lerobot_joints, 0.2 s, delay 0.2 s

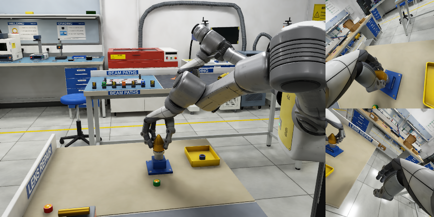R joints 98 61 -58 116 -97 87 -116, 510 -81 1012, 0 0 -100, 97 25 0, 30, tips 15 28 134, 25 74 135, 7 74 135, -11 75 131. L joints 123 85 -125 135 67 -40 62, 566 246 908, 0 1 -100, -93 38 0, 29, tips 15 -29 134, 25 -73 135, 7 -76 136, -11 -69 131. Torso joints 525. Camera 395 1100 1282, 18 -94 -28, -98 -18 0
{"right_j1.pos": 97.8, "right_j2.pos": 61.2, "right_j3.pos": -58.0, "right_j4.pos": 115.9, "right_j5.pos": -96.8, "right_j6.pos": 87.2, "right_j7.pos": -116.2, "right_grip.pos": 29, "right_thumb_x.pos": 14.8, "right_thumb_y.pos": 27.9, "right_thumb_z.pos": 134.2, "right_index_x.pos": 25.3, "right_index_y.pos": 73.8, "right_index_z.pos": 135.1, "right_middle_x.pos": 6.8, "right_middle_y.pos": 73.8, "right_middle_z.pos": 135.0, "right_ring_x.pos": -11.2, "right_ring_y.pos": 74.6, "right_ring_z.pos": 131.4, "left_j1.pos": 122.6, "left_j2.pos": 84.6, "left_j3.pos": -124.5, "left_j4.pos": 135.3, "left_j5.pos": 67.1, "left_j6.pos": -39.5, "left_j7.pos": 62.5, "left_grip.pos": 28, "left_thumb_x.pos": 15.1, "left_thumb_y.pos": -29.1, "left_thumb_z.pos": 133.8, "left_index_x.pos": 24.8, "left_index_y.pos": -72.5, "left_index_z.pos": 135.4, "left_middle_x.pos": 6.8, "left_middle_y.pos": -76.1, "left_middle_z.pos": 135.6, "left_ring_x.pos": -11.2, "left_ring_y.pos": -68.7, "left_ring_z.pos": 130.9, "t1.pos": 524.7}

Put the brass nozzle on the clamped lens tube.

{"right_j1.pos": 97.9, "right_j2.pos": 61.1, "right_j3.pos": -58.0, "right_j4.pos": 115.8, "right_j5.pos": -96.9, "right_j6.pos": 87.2, "right_j7.pos": -116.3, "right_grip.pos": 29, "right_thumb_x.pos": 15.2, "right_thumb_y.pos": 27.9, "right_thumb_z.pos": 134.2, "right_index_x.pos": 25.4, "right_index_y.pos": 73.9, "right_index_z.pos": 135.1, "right_middle_x.pos": 6.8, "right_middle_y.pos": 73.8, "right_middle_z.pos": 134.9, "right_ring_x.pos": -11.1, "right_ring_y.pos": 74.6, "right_ring_z.pos": 131.4, "left_j1.pos": 113.8, "left_j2.pos": 85.5, "left_j3.pos": -109.1, "left_j4.pos": 123.7, "left_j5.pos": 115.2, "left_j6.pos": -37.5, "left_j7.pos": -9.9, "left_grip.pos": 14, "left_thumb_x.pos": 17.1, "left_thumb_y.pos": -55.7, "left_thumb_z.pos": 124.8, "left_index_x.pos": 22.9, "left_index_y.pos": -56.6, "left_index_z.pos": 130.4, "left_middle_x.pos": 6.9, "left_middle_y.pos": -64.2, "left_middle_z.pos": 131.5, "left_ring_x.pos": -11.2, "left_ring_y.pos": -68.5, "left_ring_z.pos": 130.8, "t1.pos": 524.8}
